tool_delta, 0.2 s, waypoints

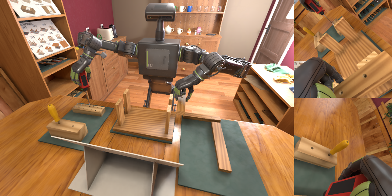R -365 372 727, -14 99 9, -61 -1 -79, 36, tips 15 20 124, 21 72 125, 4 72 125, -12 71 122, -27 86 110. L 172 397 588, 0 100 -6, 97 -1 -24, 19, tips 15 -23 124, 15 -69 125, 7 -45 63, -10 -42 56, -22 -42 51. Base. Camera 1397, 0 56 83, 100 0 0

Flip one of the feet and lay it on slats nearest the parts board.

R500500499500500500486t502531491i499483495m500490497r501495499l500500500 L514447516501501500485t501487497i502513497m500500500r500500500l500500500 B500500500
